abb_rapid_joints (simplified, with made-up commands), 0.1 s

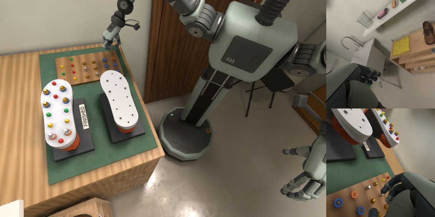R joints 152 42 -97 118 -67 1 -55, 184 -574 163, 1 1 -100, 92 -39 0, 20, tips 14 17 90, 14 62 91, 5 37 63, -8 34 55. L joints 150 21 49 97 55 -18 -17, 545 135 380, 0 0 -100, -100 0 0, 81, tips 13 10 103, 18 -89 104, 3 -89 105, -11 -90 102. Torso joints 810. Base. Camera 750 -158 737, -53 -8 -84, -38 91 15
T_ROB_R: MoveAbsJ [152.3,42.2,-97.0,118.3,-66.7,0.9,-55.0], v10, fine, tool0;
T_ROB_R: g_MoveTo 19.8;
T_ROB_R: Set_thumb [13.6,16.8,90.3];
T_ROB_R: Set_index [13.7,61.8,91.3];
T_ROB_R: Set_middle [5.2,36.6,62.6];
T_ROB_R: Set_ring [-8.4,34.0,55.4];
T_ROB_L: MoveAbsJ [149.9,21.1,48.8,96.5,55.5,-17.6,-16.9], v10, fine, tool0;
T_ROB_L: g_MoveTo 80.6;
T_ROB_L: Set_thumb [12.6,10.3,103.3];
T_ROB_L: Set_index [17.8,-89.0,104.3];
T_ROB_L: Set_middle [3.3,-89.5,105.3];
T_ROB_L: Set_ring [-10.6,-90.1,102.1];
Set_torso [810.4];
Set_base [0.0,0.0,0.0];

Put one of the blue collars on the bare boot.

T_ROB_R: MoveAbsJ [151.8,50.4,-93.6,115.2,-64.3,5.6,-57.9], v400, fine, tool0;
T_ROB_R: g_MoveTo 19.9;
T_ROB_R: Set_thumb [13.7,16.6,90.4];
T_ROB_R: Set_index [13.7,61.7,91.6];
T_ROB_R: Set_middle [5.2,36.7,62.3];
T_ROB_R: Set_ring [-8.4,33.9,55.0];
T_ROB_L: MoveAbsJ [149.9,21.2,48.8,96.6,55.4,-17.6,-16.9], v10, fine, tool0;
